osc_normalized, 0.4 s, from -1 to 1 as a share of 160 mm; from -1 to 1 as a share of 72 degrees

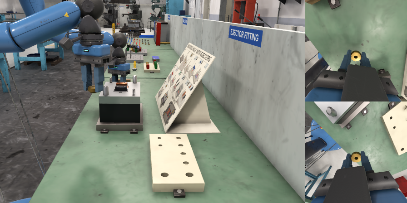R 454 -206 184, 0 0 -100, 89 -46 0, 30. L 495 278 45, 0 1 -100, 88 -48 0, 31. Base. Camera 588 -1006 398, 5 95 -31, 100 -4 2

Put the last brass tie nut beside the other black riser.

[0.215, 0.238, 0.020, 0.002, 0.000, 0.487, 1.00, -0.040, -0.386, 0.352, -0.002, -0.005, 0.414, 1.00, 0.000, 0.000, 0.000]
